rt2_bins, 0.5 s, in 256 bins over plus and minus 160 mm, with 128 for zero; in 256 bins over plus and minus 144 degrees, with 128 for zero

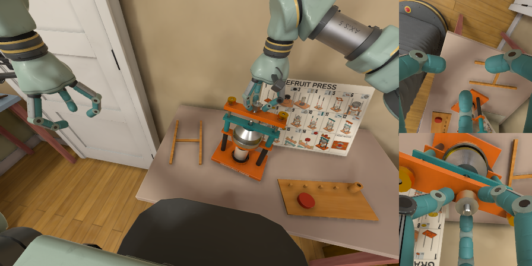R 527 -78 303, 0 2 -100, 42 91 1, 34, tips 0 -24 146, 22 13 147, -21 13 147. L 333 372 339, 1 0 -100, 64 77 0, 50, tips 0 33 133, 28 -16 134, -28 -16 134. Base. Camera 104 18 600, 67 13 -73, 20 -98 0

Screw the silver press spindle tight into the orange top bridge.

0 127 129 128 128 128 183 190 128 127 128 128 128 128 128 128 128 128 128 128 128 128 128 166 128 128 128 128 128 128 128 128 128 128 128 128
